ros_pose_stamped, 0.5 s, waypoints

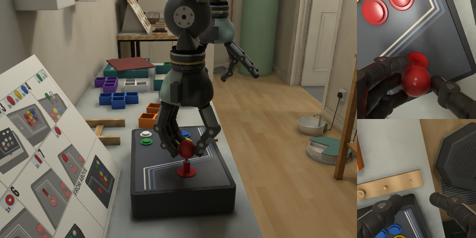R 475 -42 164, -1 1 -100, -95 -32 1, 29, tips 0 -24 145, 23 103 129, 0 23 146, -23 102 130. L 413 262 113, 0 1 -100, -100 -1 0, 29, tips 0 24 145, 23 -17 146, 0 -23 148, -23 -16 146. Base. Camera 172 779 404, 41 -83 -38, -90 -44 -1
right_pose: {position: {x: 0.4749, y: -0.0419, z: 0.1642}, orientation: {x: -0.811, y: 0.585, z: 0.005, w: 0.000}}
right_gripper: {position: 0.0291}
right_thumb: {thumb_x: 0.0000, thumb_y: -0.0241, thumb_z: 0.1447}
right_index: {index_x: 0.0230, index_y: 0.1031, index_z: 0.1286}
right_middle: {middle_x: 0.0000, middle_y: 0.0227, middle_z: 0.1460}
right_ring: {ring_x: -0.0230, ring_y: 0.1020, ring_z: 0.1297}
left_pose: {position: {x: 0.4126, y: 0.2620, z: 0.1134}, orientation: {x: -0.712, y: 0.702, z: 0.003, w: 0.001}}
left_gripper: {position: 0.0291}
left_thumb: {thumb_x: 0.0000, thumb_y: 0.0236, thumb_z: 0.1449}
left_index: {index_x: 0.0230, index_y: -0.0172, index_z: 0.1461}
left_middle: {middle_x: 0.0000, middle_y: -0.0232, middle_z: 0.1475}
left_ring: {ring_x: -0.0230, ring_y: -0.0156, ring_z: 0.1458}
base: {forward: 0.0000, left: 0.0000, turn_left: 0.000}

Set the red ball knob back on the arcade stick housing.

right_pose: {position: {x: 0.4743, y: -0.0420, z: 0.1644}, orientation: {x: -0.811, y: 0.584, z: 0.005, w: 0.000}}
right_gripper: {position: 0.0294}
right_thumb: {thumb_x: 0.0000, thumb_y: -0.0243, thumb_z: 0.1446}
right_index: {index_x: 0.0230, index_y: 0.1031, index_z: 0.1283}
right_middle: {middle_x: 0.0000, middle_y: 0.0228, middle_z: 0.1460}
right_ring: {ring_x: -0.0230, ring_y: 0.1014, ring_z: 0.1298}
left_pose: {position: {x: 0.4123, y: 0.2623, z: 0.1064}, orientation: {x: -0.708, y: 0.706, z: 0.002, w: 0.001}}
left_gripper: {position: 0.0139}
left_thumb: {thumb_x: 0.0000, thumb_y: 0.0152, thumb_z: 0.1422}
left_index: {index_x: 0.0230, index_y: -0.0157, index_z: 0.1456}
left_middle: {middle_x: 0.0000, middle_y: -0.0150, middle_z: 0.1451}
left_ring: {ring_x: -0.0230, ring_y: -0.0141, ring_z: 0.1453}
base: {forward: 0.0000, left: 0.0000, turn_left: -0.001}
